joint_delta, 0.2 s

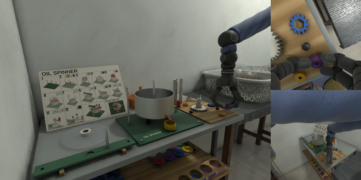R joints 95 68 -122 125 -64 -9 -73, 515 -398 29, -5 8 -100, -81 -59 -1, 18, tips 0 -21 158, 15 19 160, -15 19 160. Torso joints 740. Base. Camera 348 505 353, 65 -72 -25, -75 -66 -4

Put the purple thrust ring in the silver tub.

R533505524522455532526485t500504498i500496498m500496498 B500500500
